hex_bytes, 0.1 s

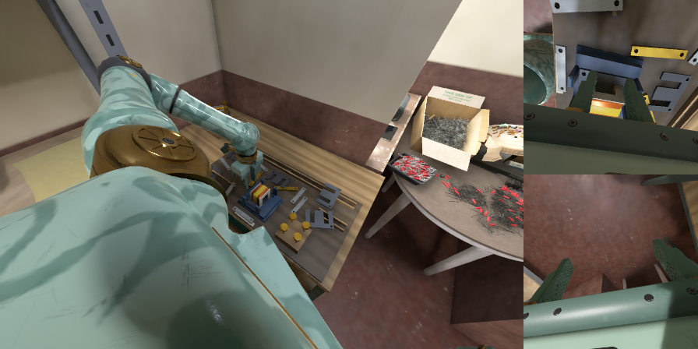R 376 462 -75, 1 100 0, -51 1 86, 110. L -45 525 438, 2 100 -1, 63 -1 78, 37. Base. Head 60 48. Camera 1438, 0 74 67, 100 0 0

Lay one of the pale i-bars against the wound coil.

80080080080080080000072985B7AC80981481F4BE800800800800800
